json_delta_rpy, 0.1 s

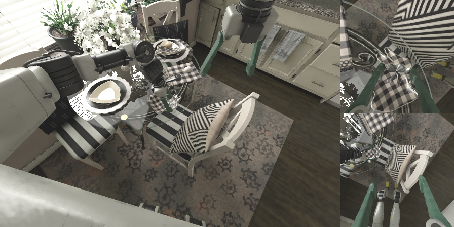R 588 -64 369, 0 0 -100, 26 -97 0, 124. L 672 138 21, 7 -28 -96, -97 -23 0, 77. Camera 215 17 674, 51 13 -85, 25 -97 0

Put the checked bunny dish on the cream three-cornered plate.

{"left": {"position": {"x": 0.0, "y": -0.1, "z": 8.0}, "grip": 0.46}}
